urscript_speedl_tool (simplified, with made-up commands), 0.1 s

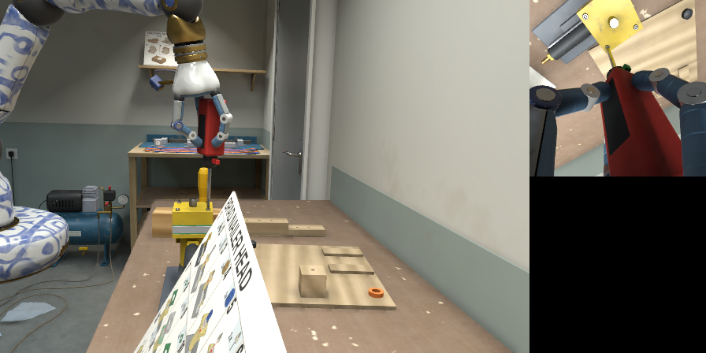R -111 86 834, 16 98 15, 79 -22 57, 30, tips 0 -15 142, 25 9 145, -26 7 144. Base. Camera 400, 1 18 98, 100 -3 0

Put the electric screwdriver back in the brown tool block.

speedl(in_tool([0.000, 0.000, 0.000, -0.01, 0.04, -0.25]), a=5)
rq_move(228)
set_thumb([0.000, -0.010, 0.005])
set_index([0.012, -0.017, 0.000])
set_middle([0.001, 0.012, 0.010])
set_base([0.000, 0.000, 0.00])
